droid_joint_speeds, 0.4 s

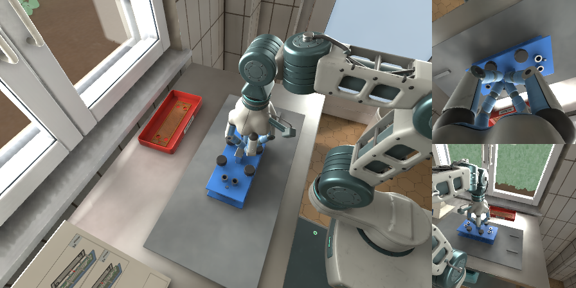R joints -2 2 -16 117 -1 79 -25, 477 10 1050, 1 0 -100, 90 44 1, 11, tips 0 -16 156, 14 0 154, 0 14 155, -14 0 154. Torso joints 557. Base. Camera 380 379 1570, 27 -52 -81, -89 -45 -2

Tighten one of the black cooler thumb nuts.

[0.41, -0.59, -0.06, 0.05, 0.02, 0.02, -2.01, 1.00, 0.000, 0.020, -0.009, -0.024, 0.000, -0.014, 0.000, -0.024, -0.014, 0.024, 0.000, -0.015, 0.000, 0.000, 0.000, 0.000]
